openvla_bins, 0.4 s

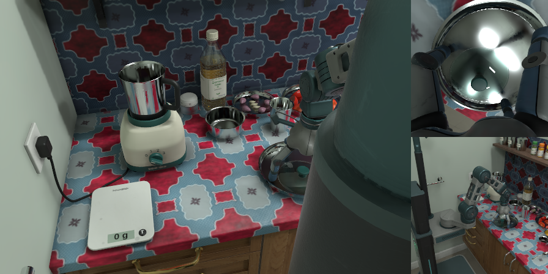R 260 92 897, 4 79 62, 99 -13 10, 147, tips 0 -83 157, 119 0 143, 0 83 157, -121 0 141. Camera 660, -4 -79 -62

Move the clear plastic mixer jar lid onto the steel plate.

126 91 99 147 128 127 255 128 120 128 130 128 125 128 136 128 127 128 127
